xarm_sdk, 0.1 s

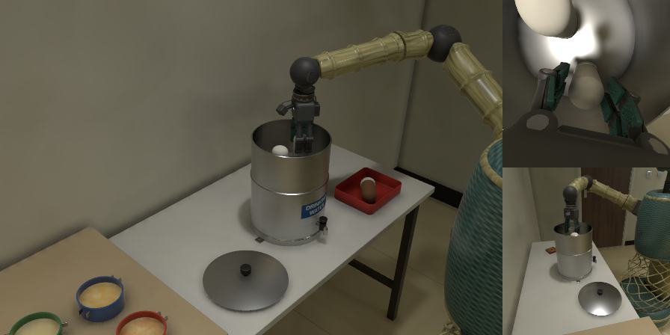R 715 -9 282, 0 -1 -100, 74 -67 1, 62. Camera -131 1209 1093, 56 -65 -52, -76 -65 1
arm.set_servo_cartesian([714.7, -9.0, 282.1, 179.6, 0.4, 47.9])
arm.set_gripper_position(473)

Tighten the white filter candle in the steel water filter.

arm.set_servo_cartesian([714.0, -9.1, 281.9, 179.6, 0.4, 47.9])
arm.set_gripper_position(170)
